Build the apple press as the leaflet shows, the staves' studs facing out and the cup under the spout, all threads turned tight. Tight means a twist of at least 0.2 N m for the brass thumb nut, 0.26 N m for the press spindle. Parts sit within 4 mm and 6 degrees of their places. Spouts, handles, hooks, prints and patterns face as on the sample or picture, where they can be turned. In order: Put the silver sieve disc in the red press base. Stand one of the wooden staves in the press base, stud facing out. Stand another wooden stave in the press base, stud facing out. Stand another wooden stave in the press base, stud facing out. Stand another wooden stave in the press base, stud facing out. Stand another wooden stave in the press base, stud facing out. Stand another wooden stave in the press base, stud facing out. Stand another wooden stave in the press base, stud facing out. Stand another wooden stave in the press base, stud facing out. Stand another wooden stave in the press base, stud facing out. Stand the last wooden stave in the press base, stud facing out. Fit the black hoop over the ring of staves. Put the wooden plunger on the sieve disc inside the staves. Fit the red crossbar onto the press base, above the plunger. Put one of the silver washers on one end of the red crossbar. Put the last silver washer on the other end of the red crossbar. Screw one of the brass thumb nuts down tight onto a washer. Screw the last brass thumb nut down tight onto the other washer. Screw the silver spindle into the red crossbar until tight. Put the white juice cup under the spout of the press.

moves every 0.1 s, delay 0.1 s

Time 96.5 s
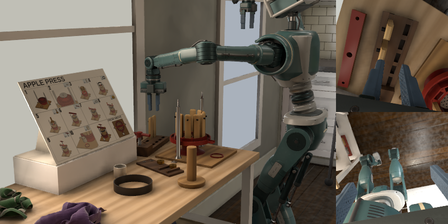C512 R604527868501600500552499585110e668493900 L482615770500600499595499469024e537546724

hold
hold
hold
hold
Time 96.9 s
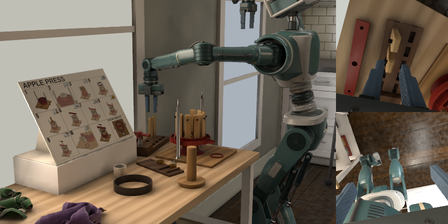C512 R604527868501600500552499586110e668493900 L481617772500600499594499467024e537546726

L497509495501501500500
L496517490502502501500
L497521491
L498519496
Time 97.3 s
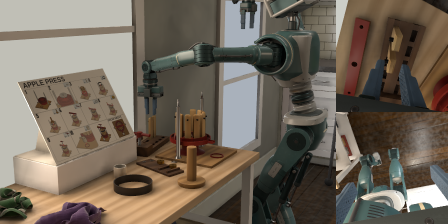C512 R604527868501600500552499586110e668493900 L480621769499600500594501465024e537549724

L499512500
hold
L500500500
L500500500500501500485
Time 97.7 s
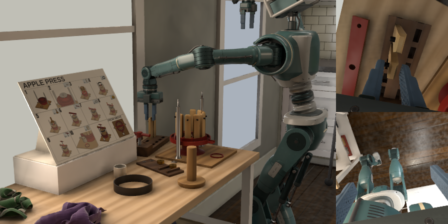C512 R604527868501600500552499585110e668493900 L479626769499600500594501465024e537550725

L500500500
L500500500500500500500
hold
hold
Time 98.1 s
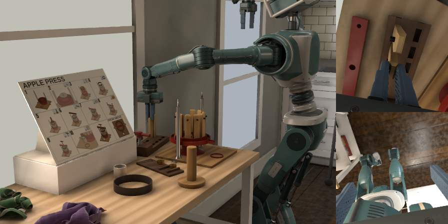C512 R604527868501600500552499585110e668493900 L479626769499600500594501465010e537550725

hold
L501488500500500500497
L502476498500501500500
L511471491500506500500
L521474483500513500500
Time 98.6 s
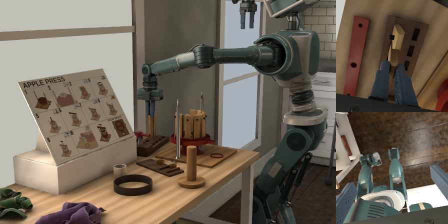C512 R604527868501600500552499585110e668493900 L480619768499600501593501463010e539547721

L530478475500519500500
L536481471500522500500
L539483469500523500500
L539483469500524500500
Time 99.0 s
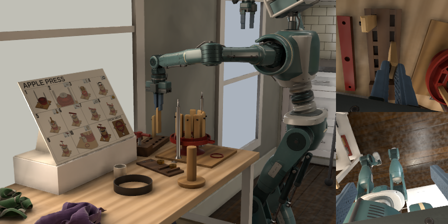C512 R604527868501600500552499586110e668493900 L493611758499600501580502440010e548546703

L539483468500524499500
L538484469500524499500
L536485472500522499500
L530488476500518500500
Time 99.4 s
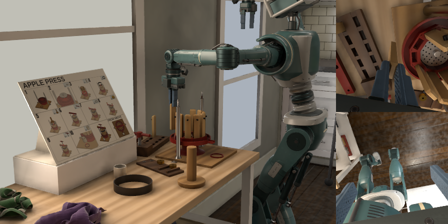C512 R604527868501600500552499585110e668493900 L509604746499600501555502416010e563549689

L521496483500513500500
L512503490499508499500
L505504496
L502502499
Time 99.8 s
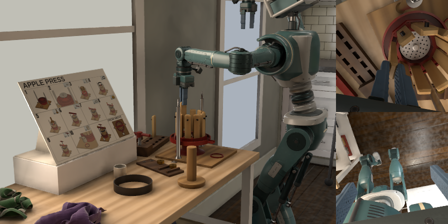C512 R604527868501600500552499585110e668493900 L517602740499600501541502409010e569550684

hold
hold
L502504501
L503509502
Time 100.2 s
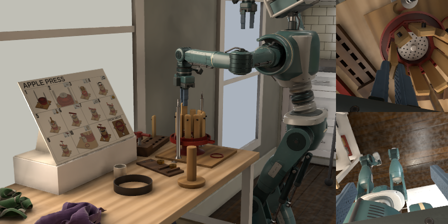C512 R604527868501600500552499586110e668493900 L518603740500600501540501409010e569550684

L503510502
L501510501
L500510500
L500511500
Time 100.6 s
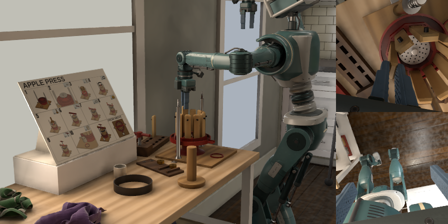C512 R604527868501600500552499585110e668493900 L518607740500600501540501409010e569551684

L500509500
L500506500
L500503500
hold
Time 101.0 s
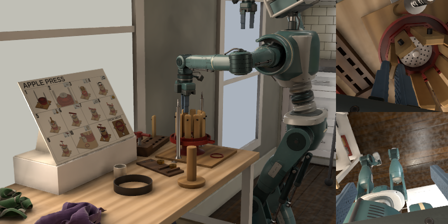C512 R604527868501600500552499586110e668493900 L518611740500600501541501409010e569551684

hold
L500500500501501500511
hold
L500500500500500500500
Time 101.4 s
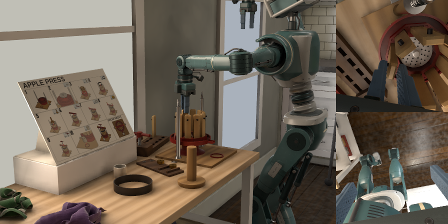C512 R604527868501600500552499586110e668493900 L518611740499600501540501408020e569551684

hold
L499499500
L498490501
L496481505500498500500
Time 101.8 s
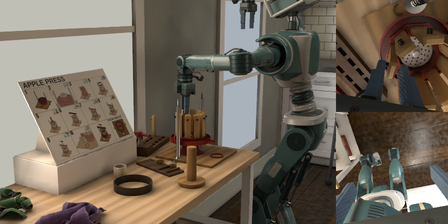C512 R604527868501600500552499585110e668493900 L518609740500600501540501408021e569551684

L487485516500491500500
L477496528500484500500
Re499500500 L471505536500480500500e464486531
L468509539500478500503
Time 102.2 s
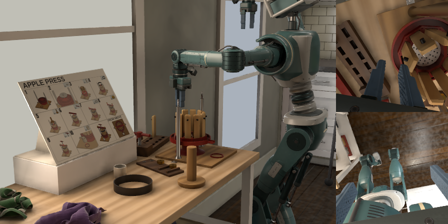C512 R604527868501600500552499585110e668493900 L510606750500600501557501418021e558547692

L467510539500478501500
L468513540500478500500
L468513540500478500500
L468512539500478500500
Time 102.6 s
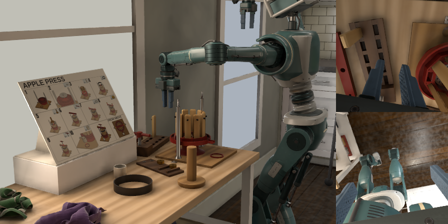C512 R604527868501600500552499586110e668493900 L498610764500600501577501437024e547544705

L470511537500479500500
L474511533500482500500
L481511524500487501500e488502533
L488510514500492501500
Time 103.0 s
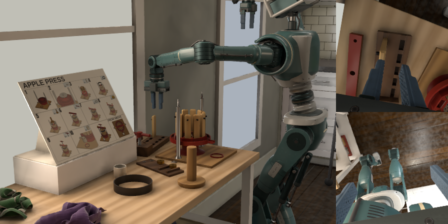C512 R604527868501600500552499585110e668493900 L485615780500600500593500462024e537545727

L494506506500496501500
hold
hold
hold
L498509495
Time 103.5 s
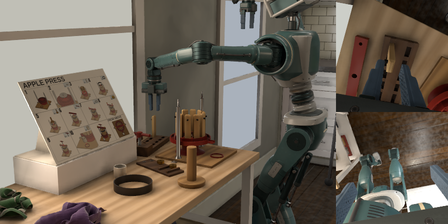C512 R604527868501600500552499585110e668493900 L484617781499600500594501466024e536546729

L496518492
L497522492
L499519497
L500512499
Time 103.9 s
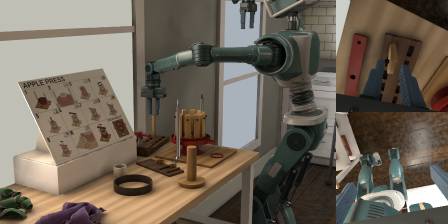C512 R604527868501600500552499586110e668493900 L483623779499600500594501466024e536548729

hold
hold
L500500500501500500485
hold
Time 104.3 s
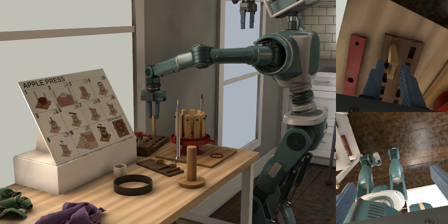C512 R604527868501600500552499585110e668493900 L483626779499600500594501465024e536550729

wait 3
L500500500500500500497
hold
hold
L500488500
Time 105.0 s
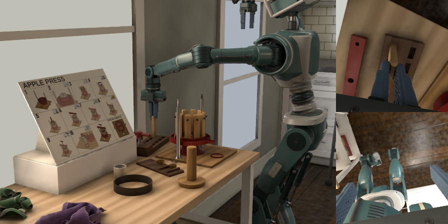C512 R604527868501600500552499585110e668493900 L483626779499600501594501465010e536550729

L501475498
L507465489500501500500
L514464478500502500500
L519465470500503500500
